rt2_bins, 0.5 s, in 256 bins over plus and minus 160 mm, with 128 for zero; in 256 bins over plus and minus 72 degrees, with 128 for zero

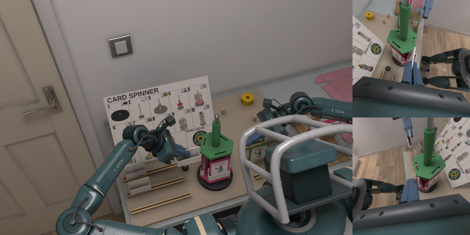R 377 -64 263, 0 79 -61, 100 0 0, 0. L 401 152 268, 0 -71 -71, -100 0 -1, 2. Base. Camera -299 335 1202, 67 -15 -73, -29 -96 -6

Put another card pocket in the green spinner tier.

0 128 128 128 128 128 128 254 131 64 137 128 128 128 255 128 128 128
